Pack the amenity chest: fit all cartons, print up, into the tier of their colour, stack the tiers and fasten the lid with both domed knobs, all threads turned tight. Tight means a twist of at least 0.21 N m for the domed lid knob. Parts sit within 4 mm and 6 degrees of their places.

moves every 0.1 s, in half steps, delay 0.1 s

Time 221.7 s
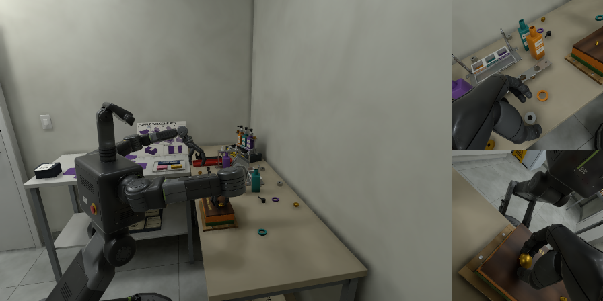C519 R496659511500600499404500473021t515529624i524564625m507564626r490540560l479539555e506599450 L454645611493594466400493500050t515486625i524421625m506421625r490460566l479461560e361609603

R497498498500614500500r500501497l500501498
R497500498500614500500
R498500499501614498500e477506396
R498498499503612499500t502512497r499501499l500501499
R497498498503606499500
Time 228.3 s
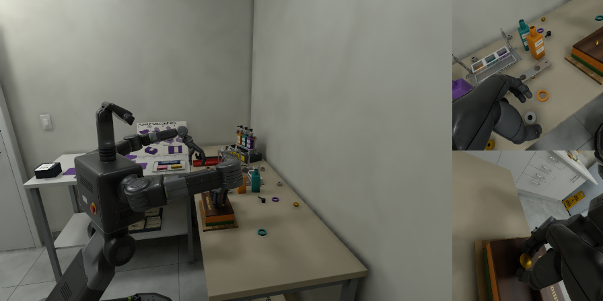C519 R495660511500600500450500414024t515527625i524566625m507567625r490540566l478539560e505597461 L454646611493594466400493500050t515486625i524421625m506421625r490460566l479461560e361608603

Rt500500499i500495500m500495500
Rt500501500i499499500m499500500
Rt500506498i499498499m500499499r500500499l501500499
R500498500t501512497i499497498m500497498r500500497l501500497
R500498500500506500500t501513496i499495498m500495498
R498498499500542500500t501512497r500500497l501500497
R499498497501584498500t502511498i499494499r500500497l501501497e506502462
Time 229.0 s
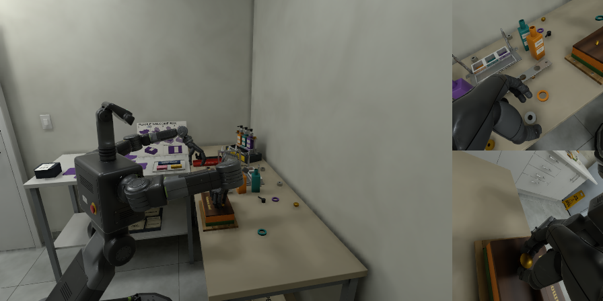C519 R496660511500600500449500414020t515529624i524565625m506564625r490540564l479539557e505597461 L454646611493594466400493500050t515486625i524421625m506421625r490460566l479461560e361608603

R499496497501608498500t502510498
R499496497502614501500r500500497l500500498
R497498498502614501500l500500498e504508414
R497498498502614501500r500501497l500500498
R497498498500614500500e493502401
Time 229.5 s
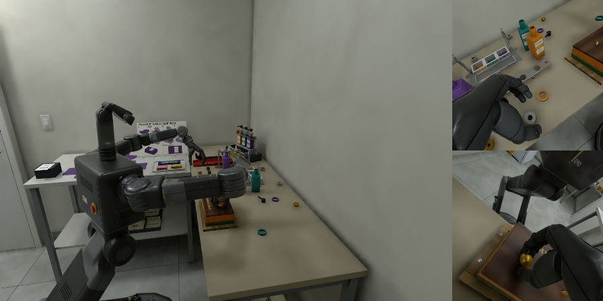C519 R496660511500600500402500482020t514529624i524565625m506564625r490540559l479540554e506599446 L454646611493594466400493500050t515486625i524421625m506421625r490460566l479461560e361608603

R498496499500614500500t502511497r500501498l500501499
R498498499501614498500
R498498499503612499500e472502405
R497496501503604499500r499501499l500501499
R497496501502598501500
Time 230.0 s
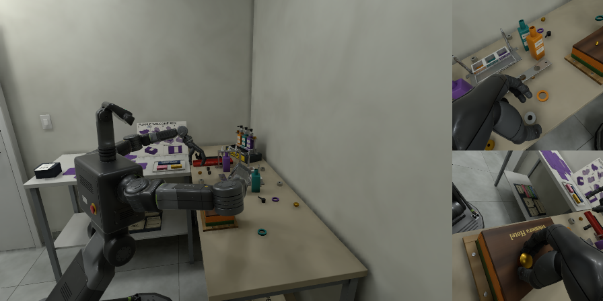C519 R496660511501600499430501572020t515530624i524565625m506564625r490541557l478541552e502600421 L454645611493594466400493500050t515486625i524421625m506421625r490460566l479461560e361609603

R497498501500590500500
R497496501500586500500r500502499
R497496501500582500500
R497498501500582500500e499516490
R497498501500582500500
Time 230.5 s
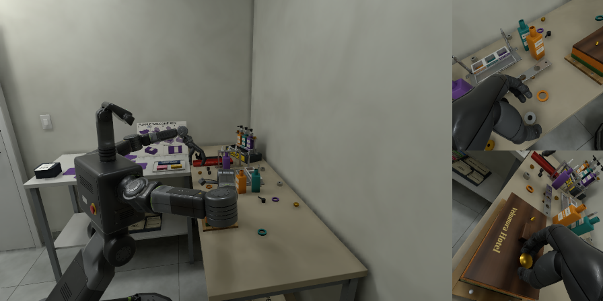C519 R496660511500600499500501600020t515529624i524565625m506564625r490543556l478541551e498600410 L454646611493594466400493500050t515486625i524421625m506421625r490460566l479461560e361609603

R497496501501586498500
R499496502501592498500
R499498502500600500500
R499496502498608499500
R499496502498612499500
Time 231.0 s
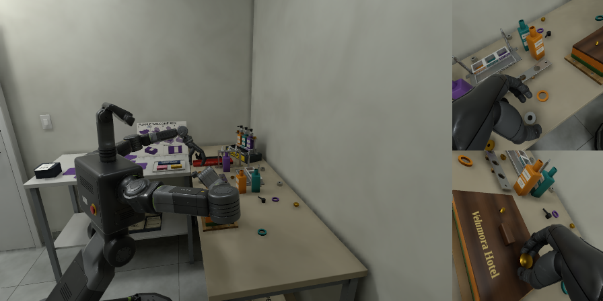C519 R495660511500600500562500578020t514529624i524564625m506564625r490543556l478541551e501600417 L454645611493594466400493500050t515486625i524421625m506421625r490460566l479461560e361609603

R499496502498614499500
R499496502498616499500e515478629
R499496502498616499500e502474628
R499496502498616499500e486448619
R500496500498616499500e476438604
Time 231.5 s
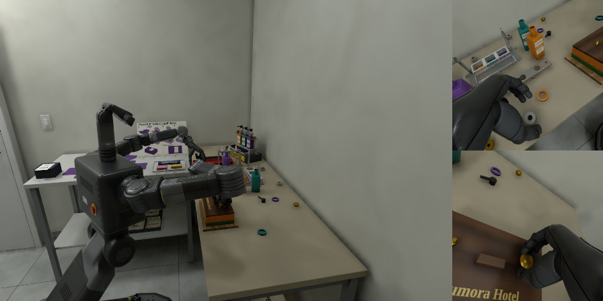C519 R495660511500600501599501485020t514529624i524564625m506564625r490543556l478541551e505594446 L454646611493594466400493500050t515486625i524421625m506421625r490460566l479461560e361609603

R500496500497616501500e474446584
R500496500497586501500t505511497
R498496499497544501500e490484524
hold
hold
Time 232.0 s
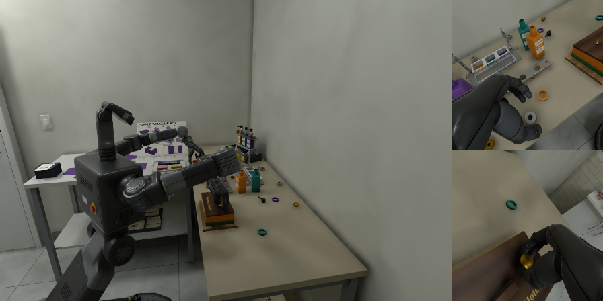C519 R495660511501600500562500421020t513529624i524564625m506564625r490543556l478541551e501585463 L454646611493594466400493500050t515486625i524421625m506421625r490460566l479461560e361609603

hold
R500496500500484500500t502507499i499496499m500497499
R500496500500464500500t500502500i500499500m500499500
R500496500500432500500t500499500i500501500m500501500
R500496500500406500500t500499500i500501500m500502500
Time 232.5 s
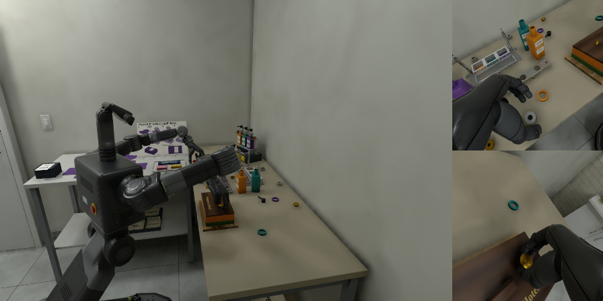C519 R495660511500600500568500427021t515529625i523565626m506564625r490543556l478541551e501584462 L454646611493594466400493500050t515486625i524421625m506421625r490460566l479461560e361609603

R498496499500390500500t500498500i500502500m500502500e506492427
R498496496500388500500t500498500i500503500m500502500
R498496496500388500500t500496500i500504500m500503500
R498496496500390500500e504546375
R499494497500390500500t500498500r500499502l500499501
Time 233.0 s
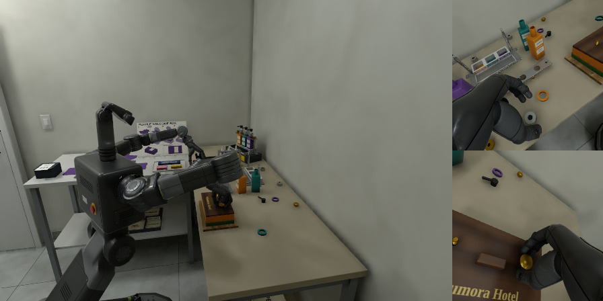C519 R495659511500600500600500506028t515525625i524569626m506568625r490543556l478541551e503584443 L454646611493594466400493500050t515486625i524421625m506421625r490460566l479461560e361609603

R499494497500390500500m500501500r500498506l501498505
R500494500500396500500r500499504l500499504
R498494499500402500500r500497504l500499503e476536414
R498494499502408501500r500498504l500500502
R500496500502416501500
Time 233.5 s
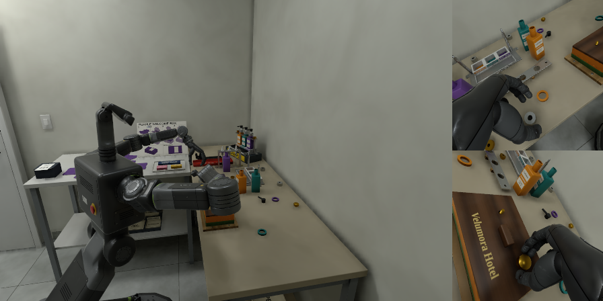C519 R495658511500600499556501583032t515523625i524570626m506570625r490541561l478540555e499596415 L454645611493594466400493500050t515486625i524421625m506421625r490460566l479461560e361609603

R500498500502420501500l501500502
R500498500500420500500r500500502e502518497
R500498500500420500500l500500502e509524508
R498498499500418500500l500500502e516526521
R497498498500410500500r500501501
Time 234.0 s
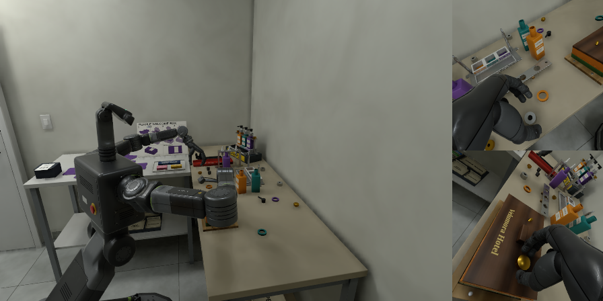C519 R496658511500600499489501599032t515523625i524570626m506570625r490540565l478539558e498601410 L454645611493594466400493500050t515486625i524421625m506421625r490460566l479461560e361608603

R498498499500400500500
R497496501500392500500
R495498501500388500500
R495500501502388501500
R497500501500388500500e519498602
